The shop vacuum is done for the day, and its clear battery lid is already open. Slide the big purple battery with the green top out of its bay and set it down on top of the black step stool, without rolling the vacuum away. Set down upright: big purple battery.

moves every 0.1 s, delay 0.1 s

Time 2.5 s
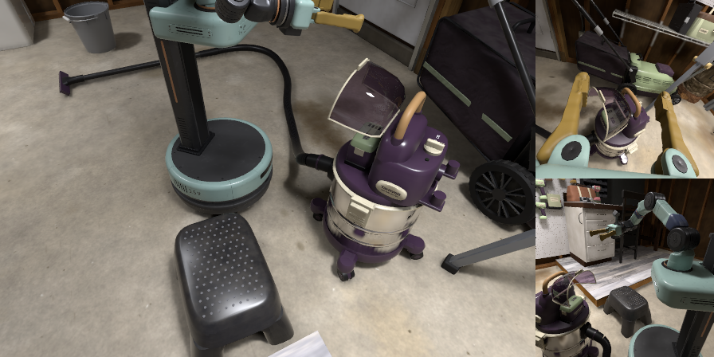C546 R539558419591521535536500407100e475517439

R500502500
R500506500e500506500
R500510500e500511500
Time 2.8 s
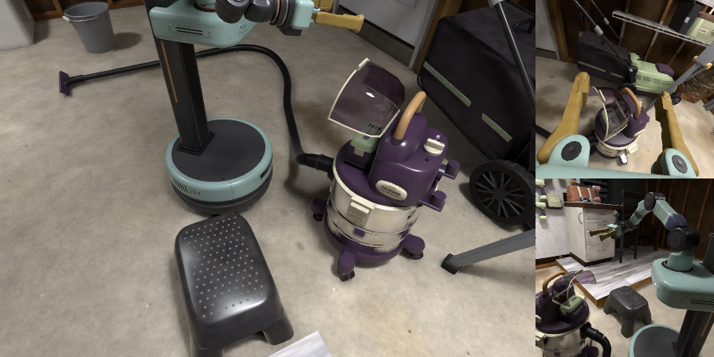C546 R539558419591521535536500407100e475518439

R500514500e500515500
R500517500e500517500
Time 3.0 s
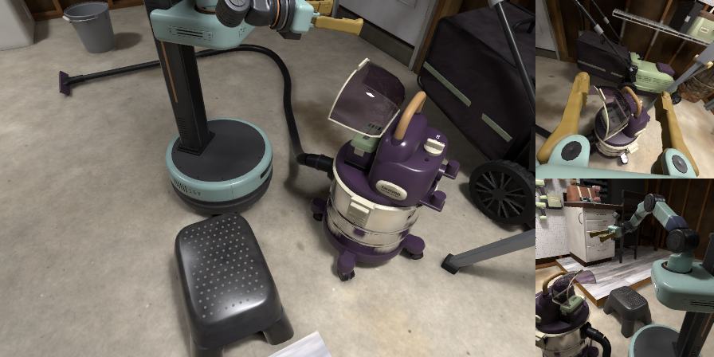C546 R539560419591521535536500407100e475520439

R500520500e500520500
R500523500e500523499
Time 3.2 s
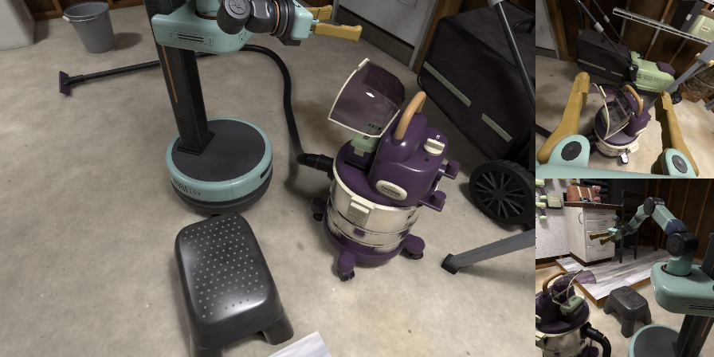C546 R539564419591521535536500407100e475523439

R500527500e501525498
R500526500e500524498
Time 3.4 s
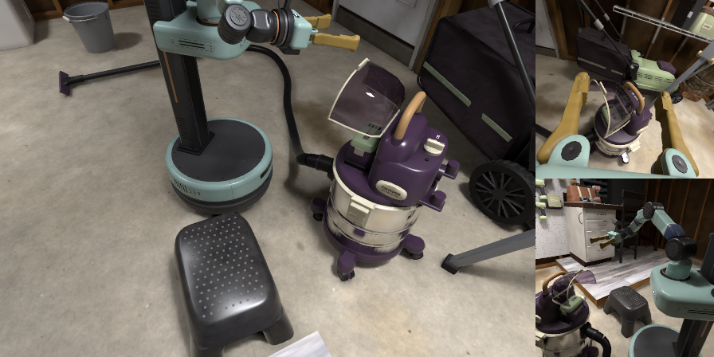C546 R539569419591521535536500407100e475528439

R500522500e500522500
R500522500e500522500
